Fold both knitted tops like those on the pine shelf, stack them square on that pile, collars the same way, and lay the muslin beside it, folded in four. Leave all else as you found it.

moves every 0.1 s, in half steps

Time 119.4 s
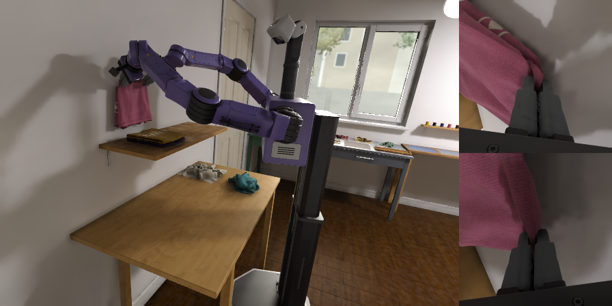C517 R401514549425558531446418522007e510490582 L389514519444554563447418523007e481522440

R504498498
hold
hold
hold
R499500503 L499500503
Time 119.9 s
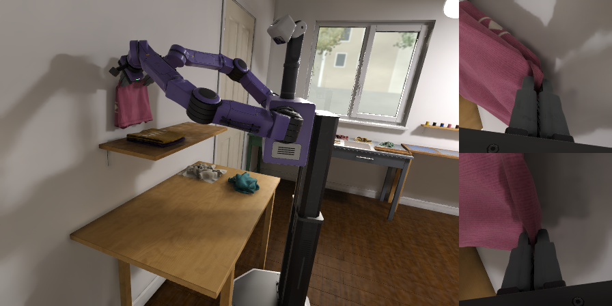C517 R402514549425558531447418522007e510490582 L389514519444554563447418522007e481522440

L499498503
hold
hold
hold
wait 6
R496512502 L498512501
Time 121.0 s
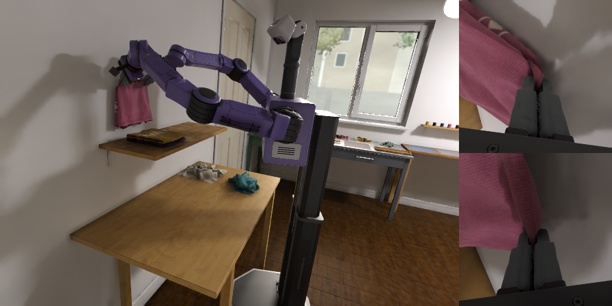C517 R402514549425558531447418522007e510490582 L389514519444554563447418522007e481522441

R495526503 L496526502
R495534503 L495534503
R496532502 L496534502
R499526503 L498526501e499520494
R503522501 L502522499
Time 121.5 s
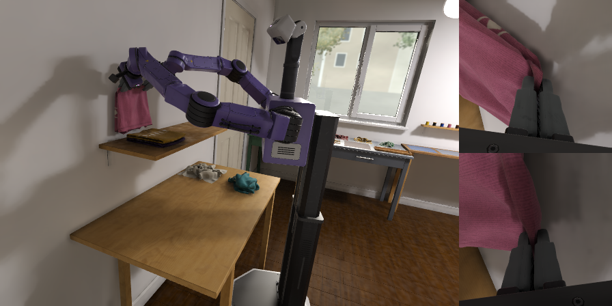C517 R400520549425558531447418522007e508492584 L388520519444554563447418522007e481525439

R510516497501500502500 L510516497501500502500
R519512493 L519510493
R533508486 L533508486
R545506482501500502500 L545508482501500502500
R552506479 L554508478
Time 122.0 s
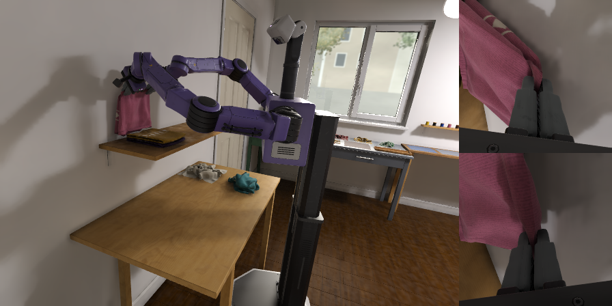C517 R405524547424557532447418521007e510489586 L393524517443553563448418522007e483528432

R555508479 L556508479501502502500e523516444
R552512479499500503500 L553510480501502502500e523518448
R548518480500500504500 L548516480502502504500
R547522481503502505500 L547522481502500504500
R547526483503502505500 L547528481502500504500
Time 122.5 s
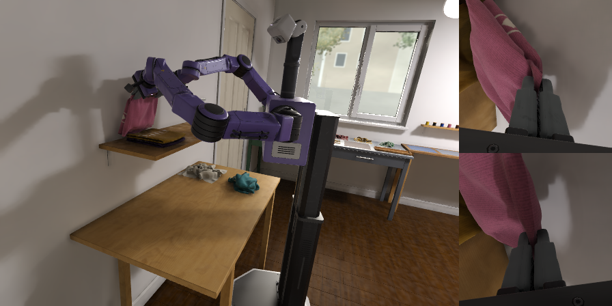C517 R417527543422554532450416521007e515484588 L405527513442550564450416521007e488531419

R548528480 L548530480502500504500
R547530481502500504500 L547530481503502505500
R532522488 L534522487
R515510495501500502500
hold
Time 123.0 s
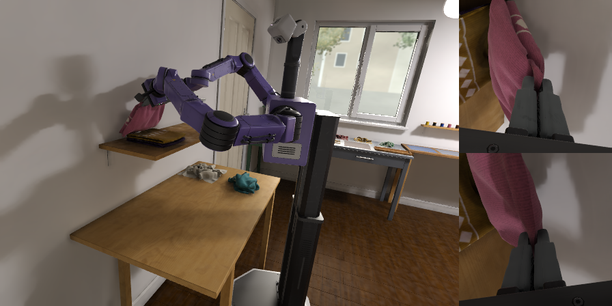C517 R426532539421552533452414519007e517482587 L414532509441547565453414520007e494534411

hold
hold
hold
hold
hold
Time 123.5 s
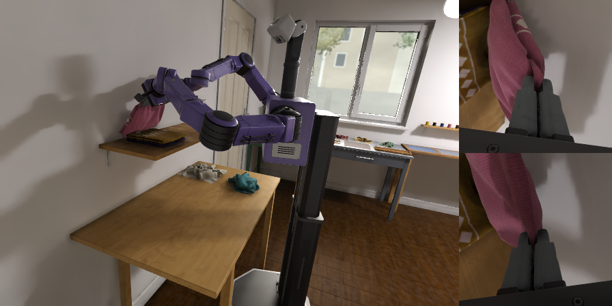C517 R426532539421552533452414520007e517482587 L413532509441548565453414520007e494534411

hold
hold
hold
R517514494501500502500 L517512494501500502500e511514486
R533528486502500504500 L534526487502500504500
